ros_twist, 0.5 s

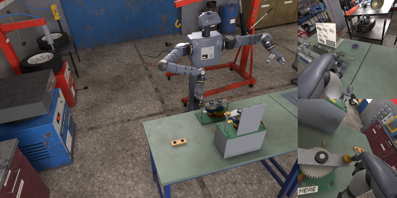R 495 -188 164, 1 0 -100, 90 -44 1, 75, tips 15 -12 123, 13 112 121, 7 44 74, -10 40 66, -22 38 59. L 465 418 357, 28 -20 -94, -57 -82 1, 30, tips 16 -16 107, 16 -78 108, 6 -43 74, -10 -40 66, -22 -39 59. Base. Camera 1788 -723 1230, -80 7 -60, 15 98 -9

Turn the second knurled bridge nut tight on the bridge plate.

right_twist: {linear: {x: -0.011, y: 0.048, z: 0.004}, angular: {x: 0.00, y: 0.00, z: 0.00}}
right_gripper: {position: 0.068}
right_thumb: {thumb_x: 0.000, thumb_y: 0.000, thumb_z: 0.000}
right_index: {index_x: 0.003, index_y: -0.005, index_z: 0.001}
right_middle: {middle_x: 0.000, middle_y: 0.000, middle_z: 0.000}
right_ring: {ring_x: 0.000, ring_y: 0.000, ring_z: 0.000}
right_little: {little_x: 0.000, little_y: 0.000, little_z: 0.000}
left_twist: {linear: {x: -0.002, y: 0.001, z: 0.000}, angular: {x: 0.00, y: 0.00, z: 0.00}}
left_gripper: {position: 0.030}
left_thumb: {thumb_x: 0.000, thumb_y: 0.000, thumb_z: 0.000}
left_index: {index_x: 0.000, index_y: 0.000, index_z: 0.000}
left_middle: {middle_x: 0.000, middle_y: 0.000, middle_z: 0.000}
left_ring: {ring_x: 0.000, ring_y: 0.000, ring_z: 0.000}
left_little: {little_x: 0.000, little_y: 0.000, little_z: 0.000}
cmd_vel: {linear: {x: 0.000, y: 0.000}, angular: {z: 0.000}}
